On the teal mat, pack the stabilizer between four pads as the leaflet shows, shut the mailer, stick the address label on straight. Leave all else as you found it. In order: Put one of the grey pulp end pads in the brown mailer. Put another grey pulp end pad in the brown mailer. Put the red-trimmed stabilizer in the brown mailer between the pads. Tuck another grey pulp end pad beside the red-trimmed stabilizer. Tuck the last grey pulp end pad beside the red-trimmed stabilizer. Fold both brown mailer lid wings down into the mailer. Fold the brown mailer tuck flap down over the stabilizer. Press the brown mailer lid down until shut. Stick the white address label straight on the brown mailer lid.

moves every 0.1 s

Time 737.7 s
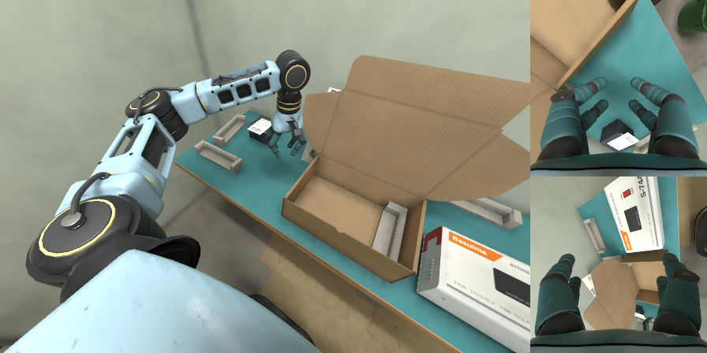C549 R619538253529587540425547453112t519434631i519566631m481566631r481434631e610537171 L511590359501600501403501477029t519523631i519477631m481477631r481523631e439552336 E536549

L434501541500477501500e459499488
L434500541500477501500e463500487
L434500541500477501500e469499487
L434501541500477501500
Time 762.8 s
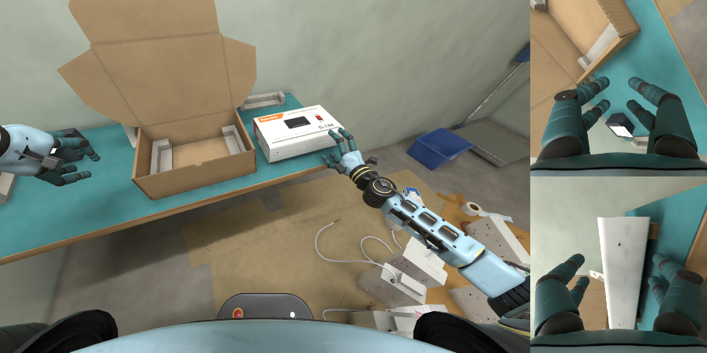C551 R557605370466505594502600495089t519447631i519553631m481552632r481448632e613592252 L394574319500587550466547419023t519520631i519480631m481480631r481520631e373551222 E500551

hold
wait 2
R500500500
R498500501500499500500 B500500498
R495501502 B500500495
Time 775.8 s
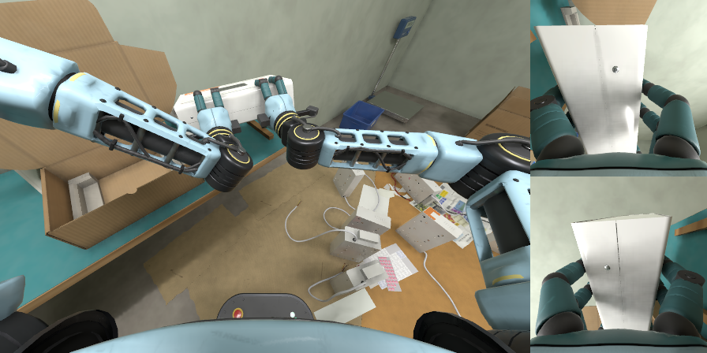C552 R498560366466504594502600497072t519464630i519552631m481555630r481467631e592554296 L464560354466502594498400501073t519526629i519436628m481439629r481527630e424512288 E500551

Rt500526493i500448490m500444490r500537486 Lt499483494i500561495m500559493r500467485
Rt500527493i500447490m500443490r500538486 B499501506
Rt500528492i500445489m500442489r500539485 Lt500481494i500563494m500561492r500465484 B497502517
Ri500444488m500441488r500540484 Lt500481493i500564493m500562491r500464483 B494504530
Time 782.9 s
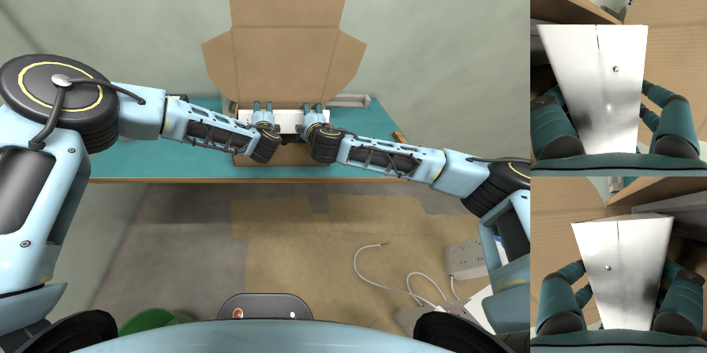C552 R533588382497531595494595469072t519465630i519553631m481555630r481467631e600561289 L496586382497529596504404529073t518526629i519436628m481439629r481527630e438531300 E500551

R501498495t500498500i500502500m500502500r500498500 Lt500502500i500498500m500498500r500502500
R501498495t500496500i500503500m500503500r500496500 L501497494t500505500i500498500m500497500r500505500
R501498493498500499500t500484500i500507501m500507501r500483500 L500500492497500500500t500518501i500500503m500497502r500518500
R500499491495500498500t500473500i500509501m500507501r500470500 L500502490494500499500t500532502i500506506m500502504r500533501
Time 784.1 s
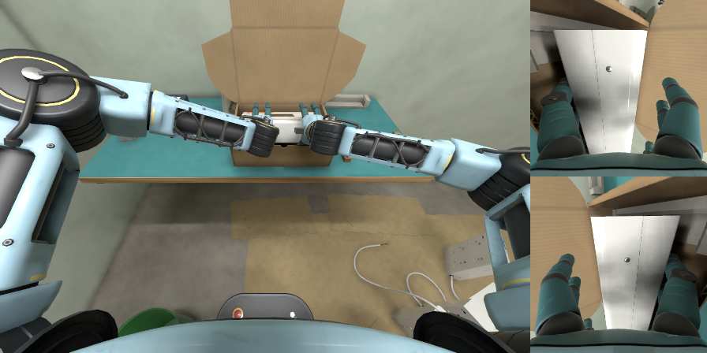C552 R533591376499551586500586449112t519434631i519567631m481567631r481434631e600556291 L496591376499550587500413550111t518566631i519434632m481434632r481566631e434530300 E500551

R501508500490500500500m500495501 L500508500489500500500
R501509501491500500500i500498500 L501509501489500500500m500509502
R501509501491500500500 L501509501490500500500i500510502m500508502
R501508500491500500500i500498500m500498500 L501507500491501500500i500508502
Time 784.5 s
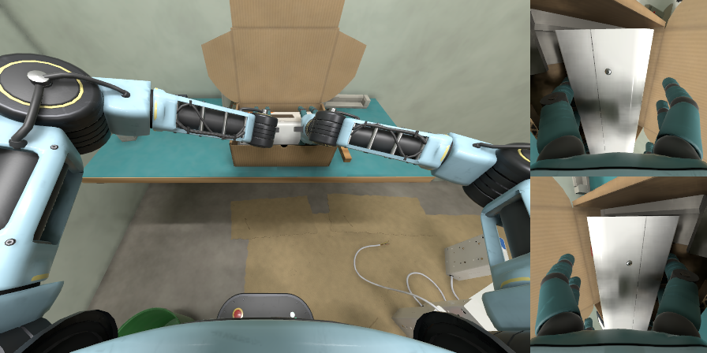C552 R533594377499561580501580439112t519434631i519566631m481565632r481434631e598555292 L496595377499560580499420560111t518566631i519437632m481436632r481566631e434531300 E500551

R500507499492500500500 L501505499491501500500
R501506499493500500500i500499500 L501504499492500500500i500507502m500505501
R501505499494500500500m500499500 L501504499493500500500
R501504498495500500500 L501504498493500500500i500509503
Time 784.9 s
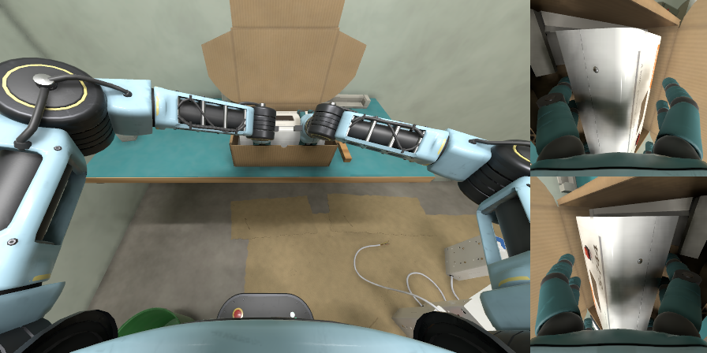C552 R533597377499568573501573432112t519434631i519568630m481567630r481434631e596555293 L496597377499567574499426567111t518566631i519433631m481433631r481566631e434532301 E500551

R501504498495500500500 L501503498494500500500
R501504498495500501500i500496501m500496502 L501503498494500500500e502500500
R500503498495500500500i500495502m500495502 L501502498494500500500
R501503497495500500500m500493503 L501502498495501500500i500512504m500510504
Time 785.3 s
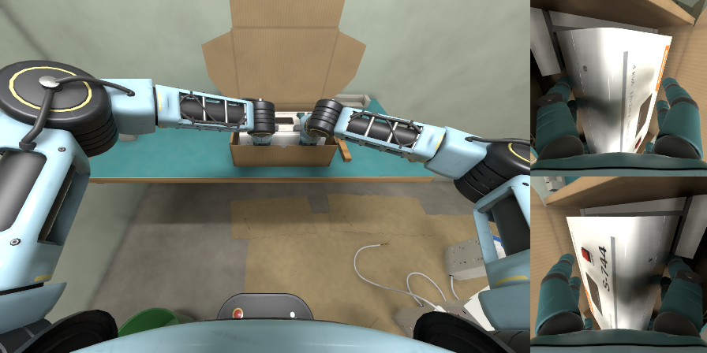C552 R532599377499573568501568427112t519434631i519570629m481570629r481434631e595555294 L496599377499573568499432573111t518566631i519430630m481430629r481566631e435533301 E500551

R500502497495500500500i500493503 L501501497495501500500i500514504m500512504
R501503497495500500500i500493503m500492503 L501503497495500500500i500514504m500512504
R501503498495500500500i500494503m500493503 L501504498495500500500
R501504498496500500500i500495502 L501504498496500500500m500509503
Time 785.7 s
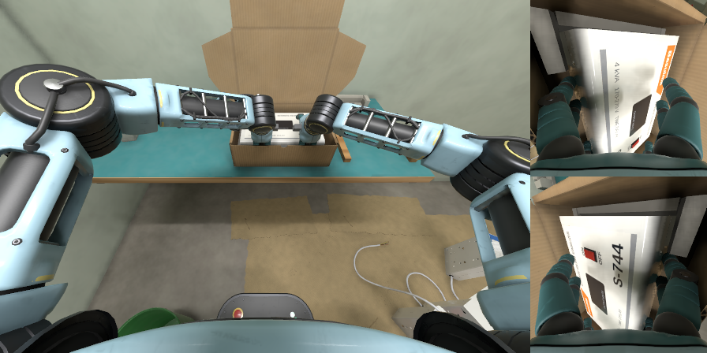C552 R532601377499578563501563422112t519434631i519565632m481564632r481434631e594554295 L496601377500578563499437578111t518566631i519437632m481436632r481566631e436534302 E500551

L501503498497500500500
Li500508502m500506502
Ri500499500m500498500 Li500506502m500504502
Rm500499500 Li500504501m500503501
Ri500500499m500500499 Li500503501m500502501
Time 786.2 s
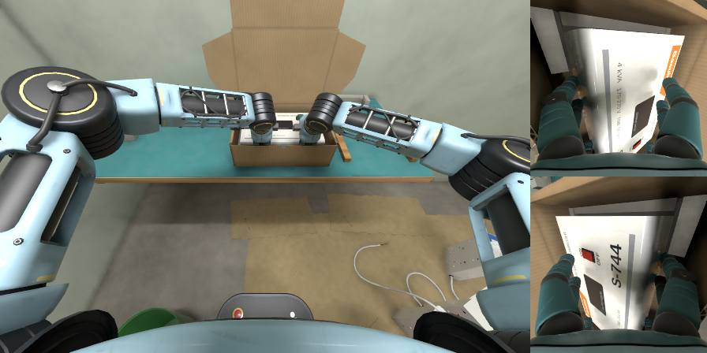C552 R532601377499579562501562421112t519434631i519563632m481563632r481434631e593555296 L496601376500580560499440580110t518566631i519439633m481438633r481566631e436535302 E500551

Ri500501499m500501499 Li500502500m500501500
R501495499 L501495499i500501500m500501500
R501484498i500501500m500501500 L500484499i500500499m500499500
R501473498i500501500m500501500 L500473499i500499500m500499500
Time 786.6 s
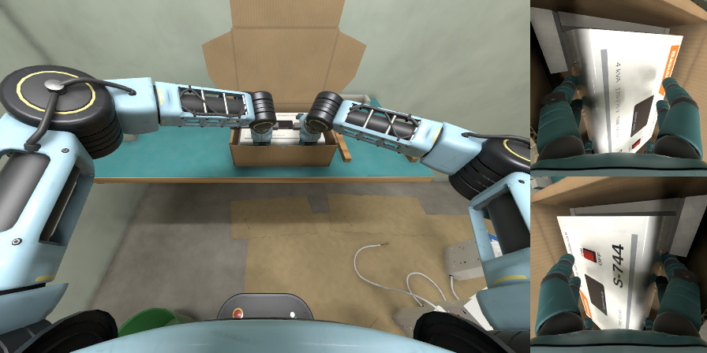C552 R532599377499579562501562421112t519434631i519565631m481565631r481434631e593554295 L496600376500579561499439579111t518566631i519437632m481437632r481566631e435534301 E500551

R501467498i500501500m500501500 L500466498m500499500
R501463497500500500500 L501462497i500499500m500499499e498483494
R501456493 L501455493m500498499e497479492
R501447488 L501447489i500498499e496476490
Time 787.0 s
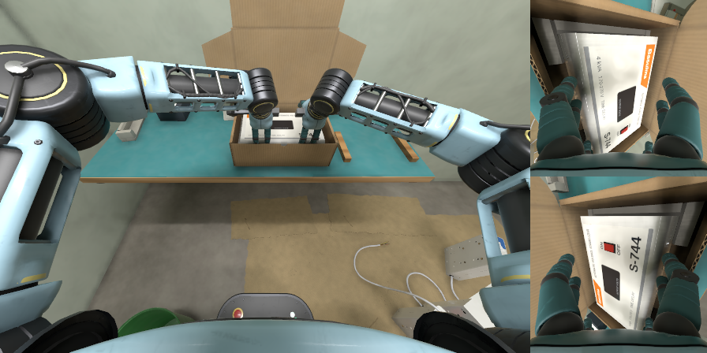C552 R533586376499578562501562422112t519434631i519566631m481565631r481434631e594549295 L496586376500579562499438579111t518566631i519437632m481435632r481566631e434528300 E500551

R501441485 L501441485i500498499e495474488
R501449487 L501450487i500498499
R501469491 L501469491
hold
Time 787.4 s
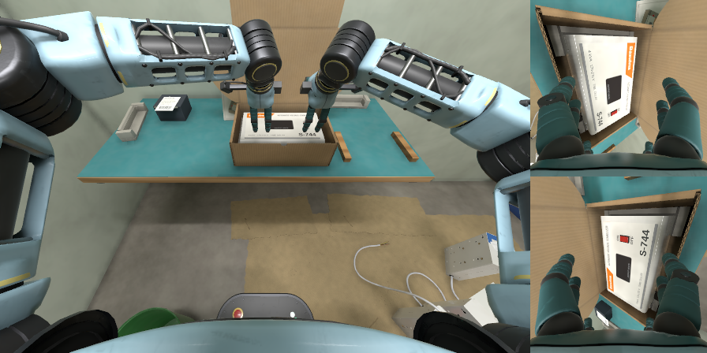C552 R533570373499578562501562422112t519434631i519566631m481565631r481434631e594542294 L496570372500579562499438579111t518566631i519435631m481435631r481566631e432520296 E500551

hold
hold
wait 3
L502500499
hold
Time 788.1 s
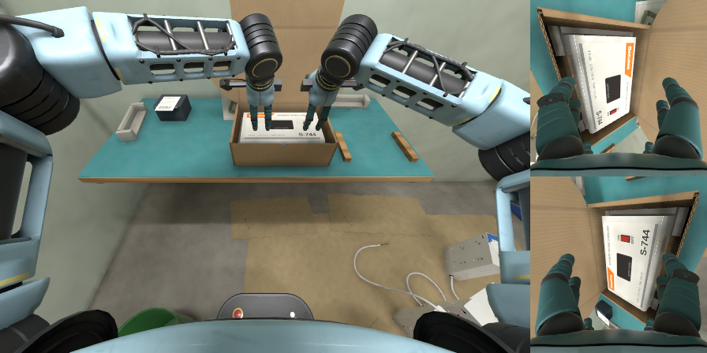C552 R533568372499578562501562422112t519434631i519566631m481565631r481434631e594542294 L496568372500579562499438579111t518566631i519434631m481435631r481566631e432520296 E500551

L502499499
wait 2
L501500499
hold
R504500497500502502500
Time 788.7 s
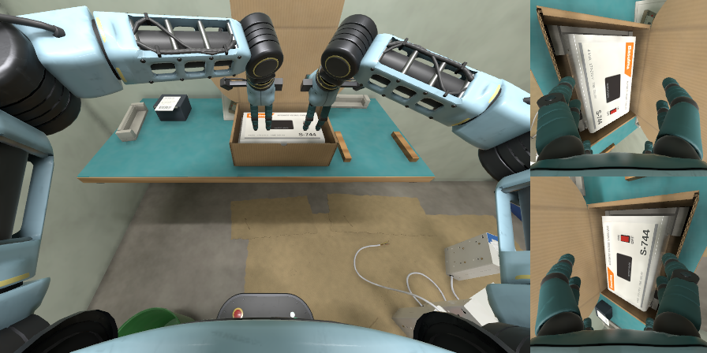C552 R533568372499578562501562422112t519434631i519566631m481565631r481434631e594542294 L496568372500579562499438579111t518566631i519434631m481435631r481566631e433520296 E500551

R516497484499511507500e513497491
R529494470498520514500
R539492459498527518500
R542492456497530520500
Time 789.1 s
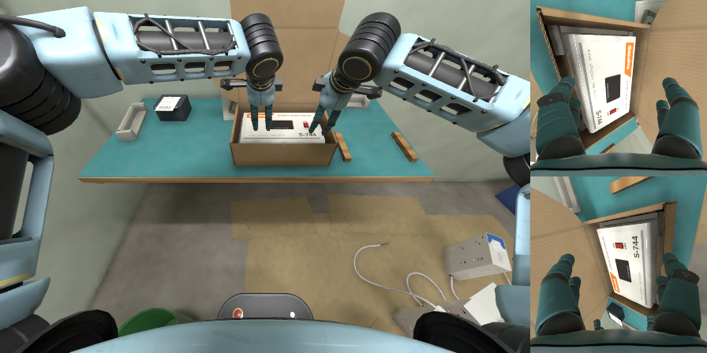C552 R540567364501579561478560423112t519434631i519566631m481565631r481434631e602542289 L496568372500579562499438579111t518566631i519434631m481435631r481566631e433520296 E500551

R543493455497531521500
R543492456496531521500
R544492455496531521500
R544492455496531521500
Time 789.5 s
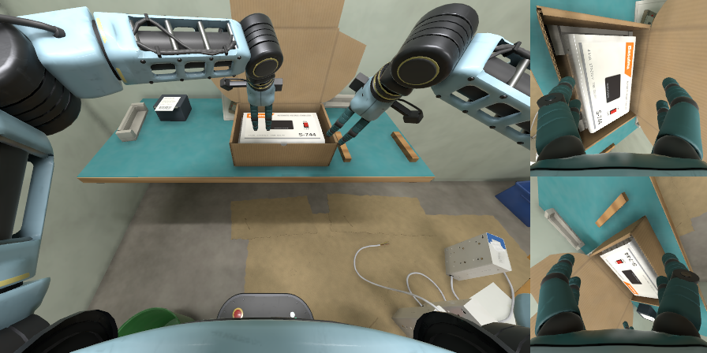C552 R555564349502581558438547437112t519434631i519566631m481565631r481434631e614544276 L496568372500579562499438579111t518566631i519434631m481435631r481566631e433520296 E500551

R543493455496531521500
R543493455496531521500
R543493455496531520500
R544492455496531521500
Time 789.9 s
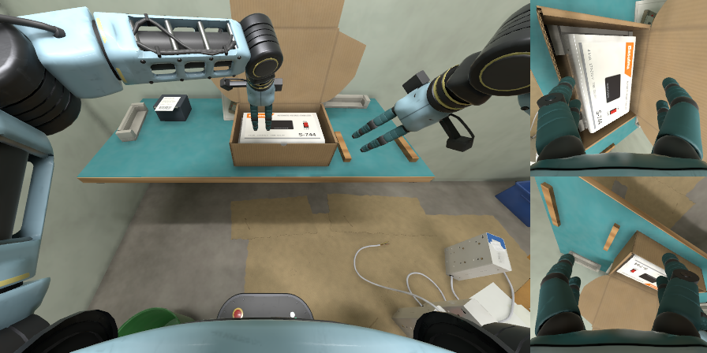C552 R570561334502584554410525464112t519434631i519566631m481565631r481434631e623546259 L496568372500579562499438579111t518566631i519434631m481435631r481566631e432520296 E500551

R544492455496531521500
R541493457496530520500
R529495469497521514500
hold
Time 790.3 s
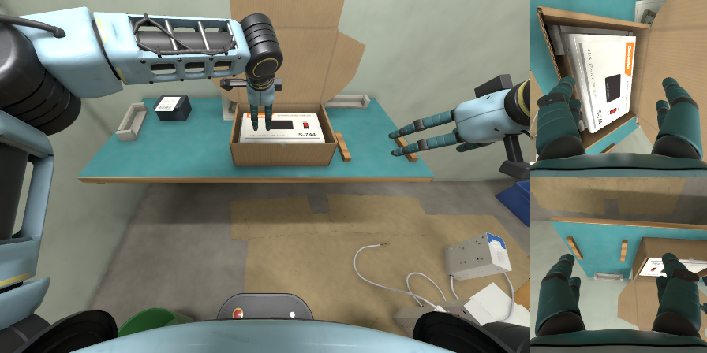C552 R583559320500586551400502497112t519434631i519566631m481565631r481434631e627548241 L496568372500579562499438579111t518566631i519434631m481434631r481566631e432520296 E500551

hold
hold
hold
hold
R501499499 L501499499
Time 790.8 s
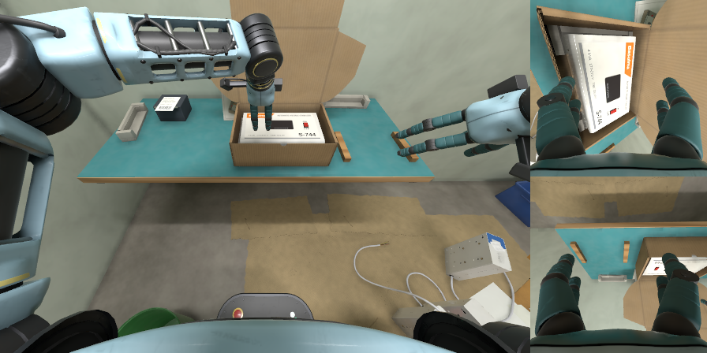C552 R584558319500586550400500499112t519434631i519566631m481565631r481434631e627548240 L496568372500579562499438579111t518566631i519434631m481434631r481566631e432520296 E500551

R501495499e500494502 L501494499e500495500
R501488499e500487501 L501487499e500488500
R501481499e500480501 L501480499e500480500
R501475498e500476503 L501474499e501476500
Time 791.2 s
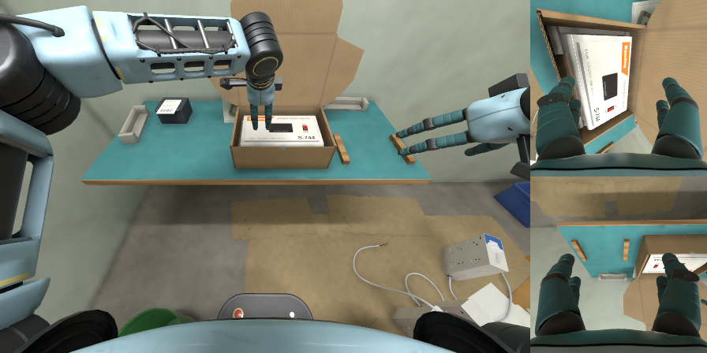C552 R584558319500587550400500499112t519434631i519566631m481565631r481434631e627549240 L496568372500579562499438579111t518566631i519434631m481434631r481566631e432521296 E500551

R501471499e500474504 L501471499e501475500
R501471499e500474504 L501470499e500474500
R501473499e500474502 L501472499e500475500
R501475499e500474501 L501474499e500475500
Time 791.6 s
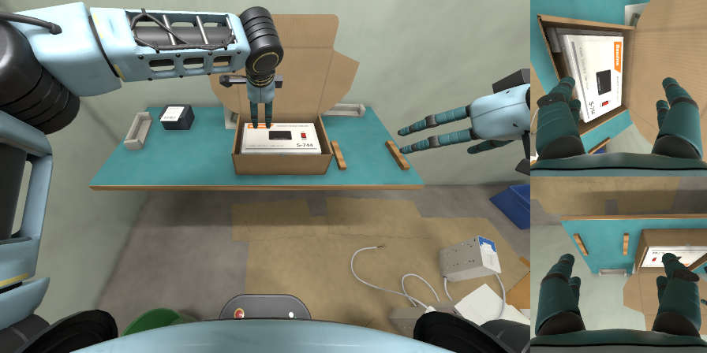C552 R584557319500587550400500499112t519434631i519566631m481565631r481434631e627548241 L496567372500579562499438579111t518566631i519434631m481434631r481566631e433519296 E500551

R501475499e500474501 L501475499e500475500
R501476499e500474500 L501476499e500475500
R501476499e500474500 L501476499e500475501
R501475498e500474501 L501474499e500474500
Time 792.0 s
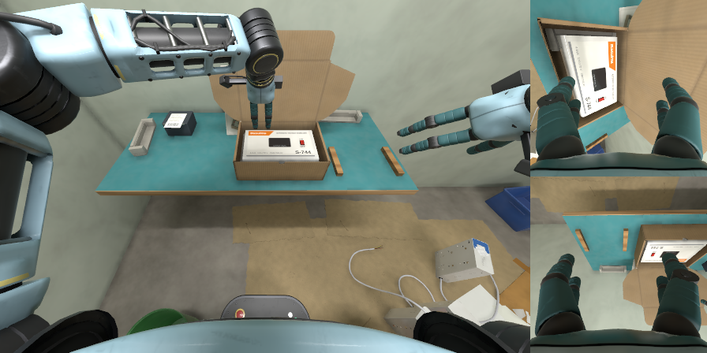C552 R584557319500587550400500499112t519434631i519566631m481565631r481434631e627549241 L496567372500579562499438579111t518566631i519434631m481434631r481566631e433521296 E500551

R502475499e500474501 L501474499e500475500
R501475499e500474501 L501474499e500475500
R501475499e500474501 L501474498e500475500
R501475499e500474501 L501475499e500475500
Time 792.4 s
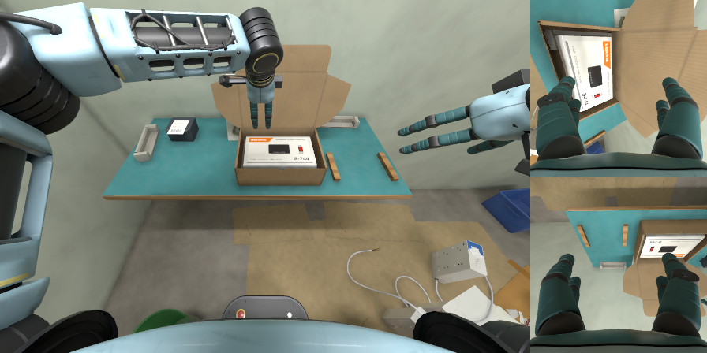C552 R584557319500587550400500499112t519434631i519566631m481565631r481434631e627549241 L496567372500579562499438579111t518566631i519434631m481434631r481566631e433521296 E500551

R501477498e500475501 L501476499e501475501
R501480499e500476499 L501479499e501477501
R502485499e500480498 L502485499e500481501
Re500488498
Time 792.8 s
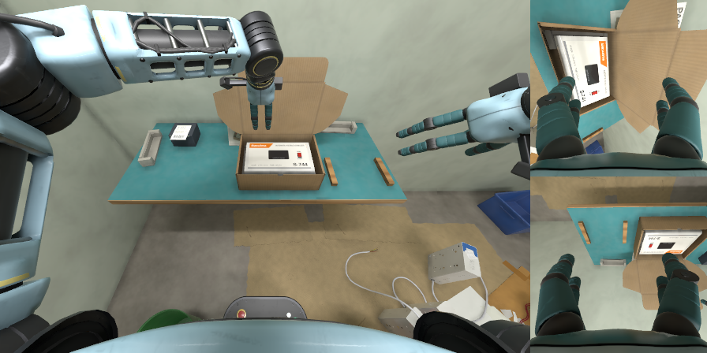C552 R584558319500587550400500499112t519434631i519566631m481565631r481434631e627548240 L496568372500579562499438579111t518566631i519434631m481434631r481566631e433520296 E500551

hold
hold
hold
B501500501
B506501504
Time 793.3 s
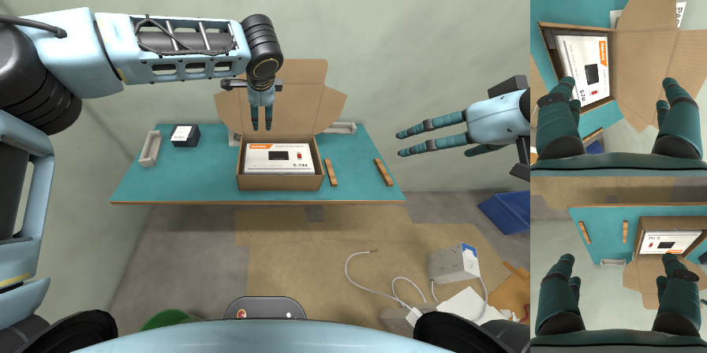C552 R584558319500587550400500499112t519434631i519566631m481565631r481434631e627548240 L496568372500579562499438579111t518566631i519434631m481434631r481566631e433520296 E500551

B515503509
R500501501 B524504516
L500502502 B533506522
B541508526
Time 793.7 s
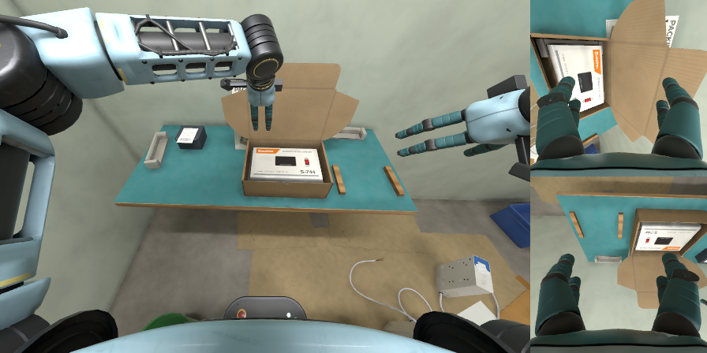C551 R584558319500586550400500499112t519434631i519566631m481565631r481434631e627548240 L496568372500579562499438579111t518566631i519434631m481434631r481566631e433520297 E500551

B547509529
B550509532
B551510534
B551510534
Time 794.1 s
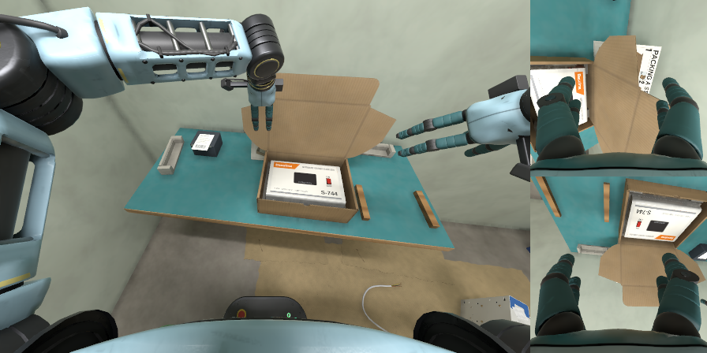C552 R585558319500587550400500499112t519434631i519566631m481565631r481434631e627548244 L496569372500579562499438579111t518566631i519434631m481434631r481566631e432520298 E500551

B550510532
B546509529
B540508525
B532506521
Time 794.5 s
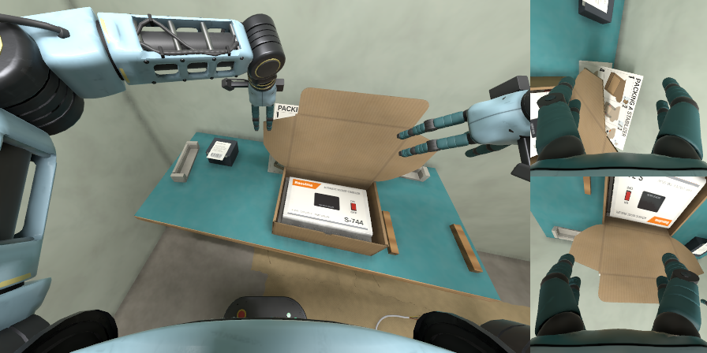C552 R585559319500587550400500499112t519434631i519566631m481565631r481434631e629548238 L497569372500579561499439579111t518566631i519434631m481434631r481566631e435520295 E500551

B524504516
B514502509
L502498497
hold
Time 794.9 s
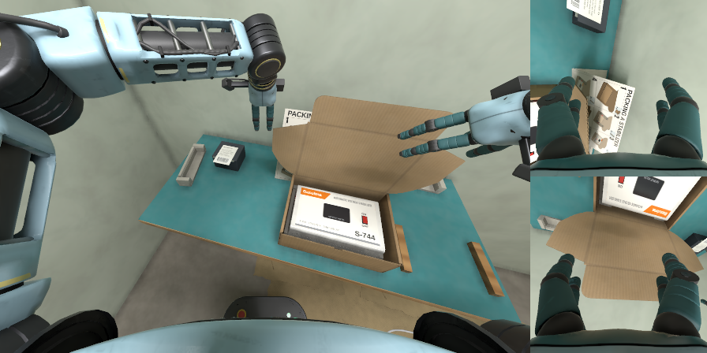C552 R585558318500587550400500499112t519434631i519566631m481565631r481434631e629548238 L497569371500579561499439579111t518566631i519434631m481434631r481566631e435520295 E500551

hold
hold
hold
L477509497498491495500t500491500i500508500m500508500r500492500
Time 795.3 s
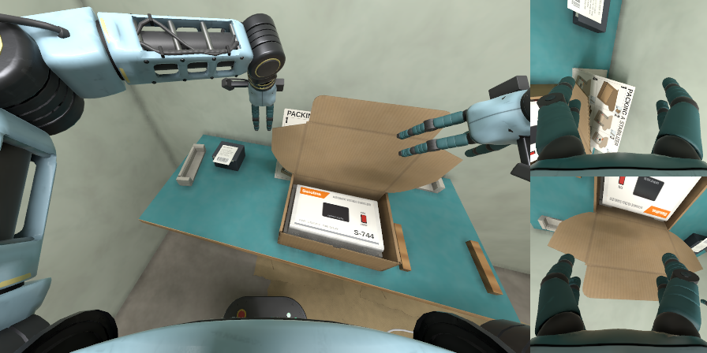C551 R585558319500587550400500499112t519434631i519566631m481565631r481434631e628548239 L497568372500579562499438579111t518566631i519434631m481434631r481566631e434520297 E500551

L454517492497482489500t500487500i500512500m500511500r500488500
L436523488495475485500t500488500i500512500m500511500e445506489
L430525488495473484500t500488500i500511500m500510499r500490499e444508485
L430526489494473484500t500488500i500511500m500510499r500490499e445511482
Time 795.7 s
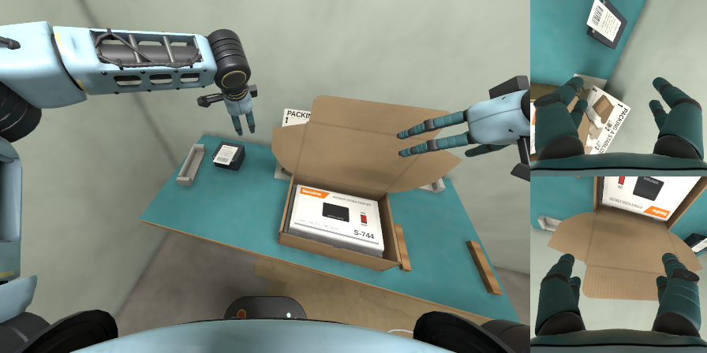C552 R585558319500586550400500499112t519434631i519566631m481565631r481434631e628548239 L481574369498581559475443578091t518553631i519446631m481445632r481555632e419522293 E500551

L431526489494473484500t500488500i500511500m500510500r500489500
L431526489494473484500t500488500i500511500m500511500r500488500
L430526488494473484500t500488500i500511500m500512500r500488500
L430526488494472485500t500488500i500511500m500511500r500489500e455521471
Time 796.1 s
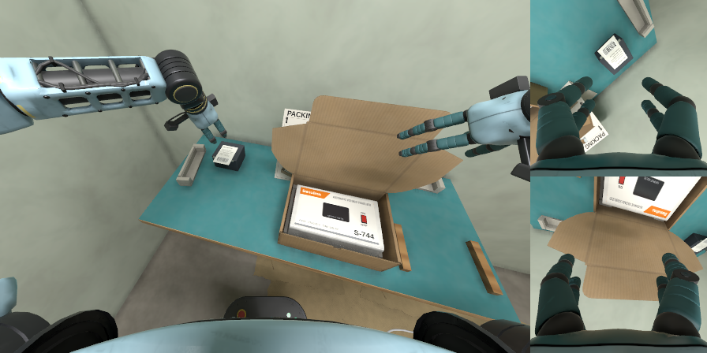C552 R585559319500587550400500499112t519434631i519566631m481565631r481434631e628549239 L454584365497586552437458565061t518537631i519459631m481458631r481541631e401528286 E500551

L430526488493472485500t500488500i500511500m500511500r500488500e459521469
L431525489494473485500t500495500i500512500m500512500r500488500e463521468
L431526489494473484500t500495500i500512500m500512500r500488500e467522468
L431526489495473484500t500495499i500507499m500506499r500494499
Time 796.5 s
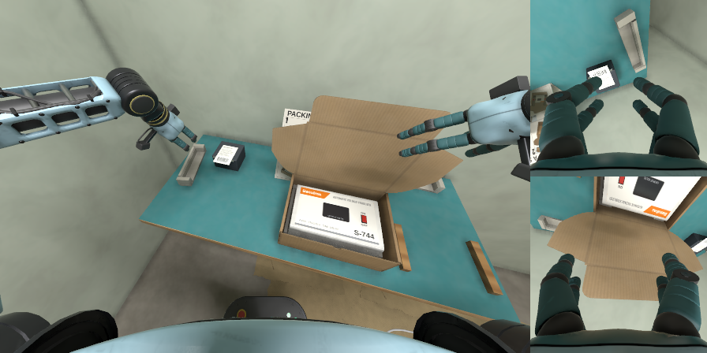C552 R586558319500587550400500499112t519434631i519566631m481565631r481434631e629549239 L432593362497589545415474546040t518527631i519470632m481470631r481529631e388535275 E500551

L431526489494473485500t500483495i500521493m500521493r500479493
L438527496495474486500t500495499i500509498m500508498r500492498
L449529505495477487500t500488496i500522492m500522492r500478492
L469532520497484491500t500508503i500492503m500493503r500508503
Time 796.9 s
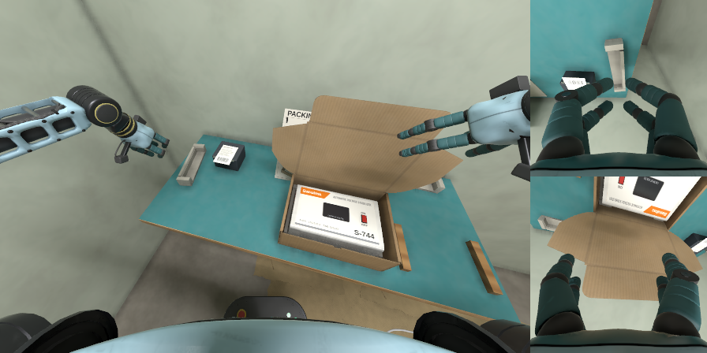C551 R586558319500586550400500499112t519434631i519566631m481565631r481434631e629549239 L407604360502592538401496514012t518516629i519487628m481486628r481513628e382542268 E500551

L489535532
L502543533t500509503e522509535
L508552527
L508562513
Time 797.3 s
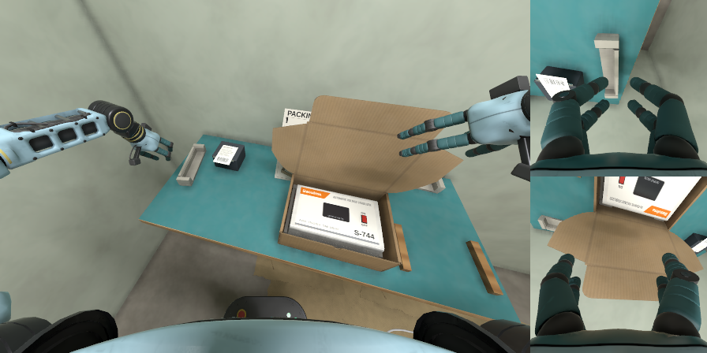C552 R586559319500587550400500499112t519434631i519566631m481565631r481434631e629549239 L404618370503593536400501507028t518523631i519478631m481478631r481522631e388545278 E500551

L507565502
L505548497
hold
L503507498
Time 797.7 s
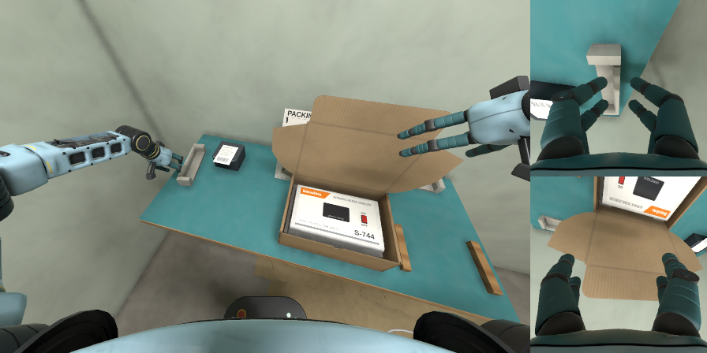C552 R586558319500587550400500499112t519434631i519566631m481565631r481434631e629548239 L405635371503593537400501507029t518523631i519477631m481477631r481523631e392552282 E500551

hold
hold
hold
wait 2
L502498499
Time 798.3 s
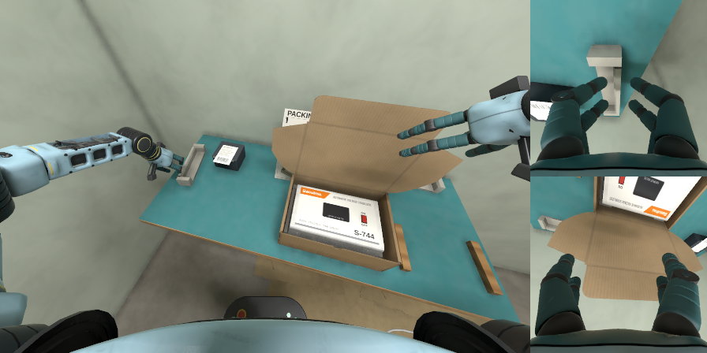C552 R586558319500587550400500499112t519434631i519566631m481565631r481434631e629549239 L406636371503593537400500507029t518523631i519477631m481477631r481523631e391553282 E500551

hold
hold
hold
L502513505
L504527511e517516516
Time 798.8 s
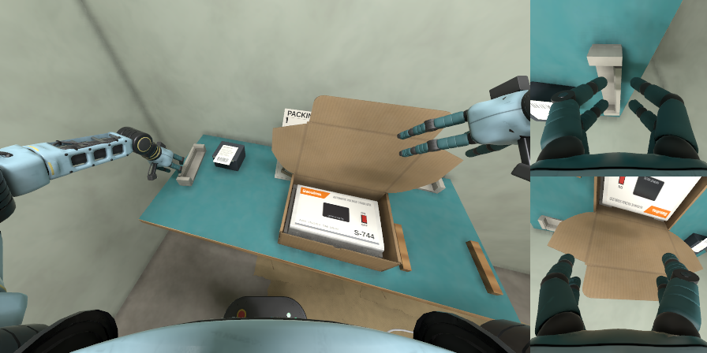C552 R586558319500586550400500499112t519434631i519566631m481565631r481434631e629549239 L406637372503593537400500507029t518523631i519477631m481477631r481523631e392553283 E500551

L505535514e523521520
L504533514e523523518
L503529511
L502524508
